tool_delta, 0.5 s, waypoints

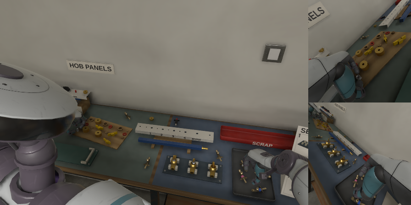R 371 857 655, -8 99 9, -19 -11 98, 28, tips 21 24 153, 22 91 155, 9 54 93. L -462 944 1041, 0 100 0, -64 0 -77, 13, tips 24 -35 133, 26 -81 135, 9 -55 93. Base. Camera 954, -2 59 81, 100 3 0

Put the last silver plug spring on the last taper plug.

R500500500500500500499t500501500i500499500m500500500 L500500500500500500491t500495500i501509500m500500500 B500500500
